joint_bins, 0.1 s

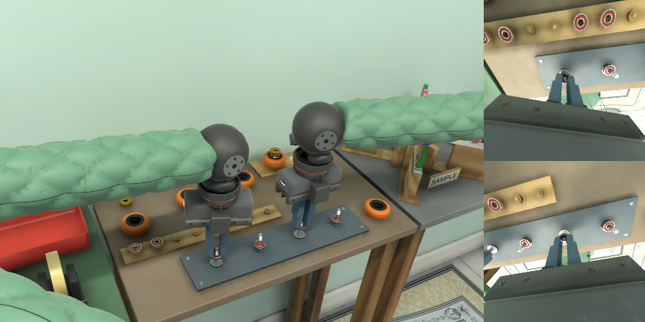R joints 92 15 -92 111 90 -88 73, 596 156 51, 1 1 -100, 38 -93 0, 11. L joints 116 71 -120 136 92 -81 65, 528 323 47, 0 0 -100, 3 -100 0, 11. Torso joints 468. Camera -78 365 667, 81 -10 -57, -9 -99 6

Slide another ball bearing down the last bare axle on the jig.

127 128 127 128 127 129 128 25 126 128 127 128 126 129 128 24 128
